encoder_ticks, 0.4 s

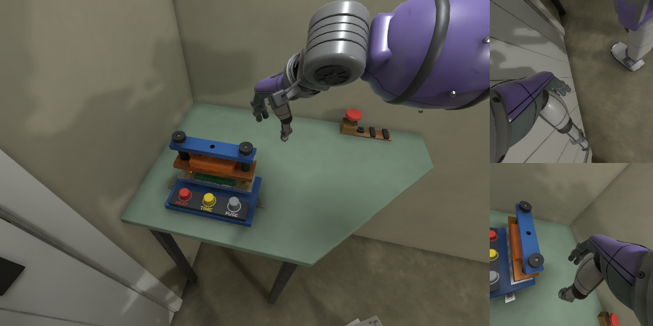R joints 117 55 -91 122 58 -70 51, 507 -148 999, 4 -12 -99, 94 34 0, 62, tips 15 8 124, 24 85 125, 6 85 126, -10 40 66. L joints 2 14 -6 37 -1 -15 9, -34 331 403, -62 17 -77, -78 -7 62, 96, tips 15 12 123, 21 -106 124, 4 -106 125, -13 -107 122. Torso joints 430. Base. Head -12 50. Camera 162 -16 1308, 63 -13 -77, -21 -98 0
3375,2669,1017,3437,2702,1247,2631,62,15,8,124,24,85,125,6,85,126,-10,40,66,2071,2202,1976,2471,2036,1879,2153,96,15,12,123,21,-106,124,4,-106,125,-13,-107,122,430,0,0,2048,1913,2617

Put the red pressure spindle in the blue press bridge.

3375,2669,1017,3438,2702,1246,2633,65,15,-7,124,18,102,125,5,47,95,-10,40,66,2071,2203,1976,2471,2036,1879,2153,96,15,12,123,21,-106,124,4,-106,125,-13,-107,122,430,0,0,2048,1913,2617
